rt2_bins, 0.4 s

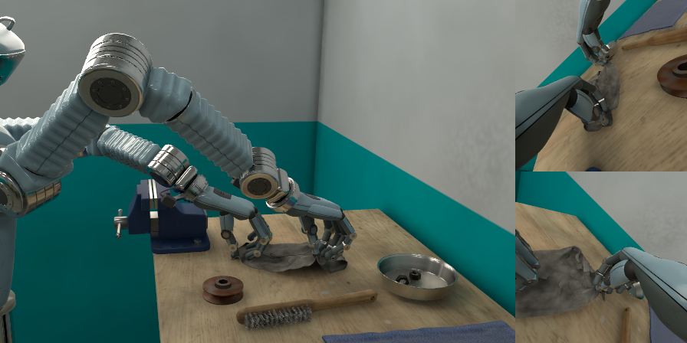R 438 -604 59, 0 0 -100, 90 -43 0, 0, tips 16 83 125, 24 91 128, 7 92 128, -11 90 122, -28 93 107. L 419 -437 17, 1 -1 -100, -53 84 -2, 12, tips 16 -70 128, 25 -98 127, 7 -98 127, -11 -98 123, -28 -101 106. Camera -475 -1027 500, 81 51 -27, 54 -84 3

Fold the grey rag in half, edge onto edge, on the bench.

0 128 128 128 128 128 128 255 128 128 128 128 128 128 128 128 128 128 128 128 128 128 128 128 128 128 128 128 128 244 128 128 128 127 134 128 128 133 128 128 133 128 128 131 128
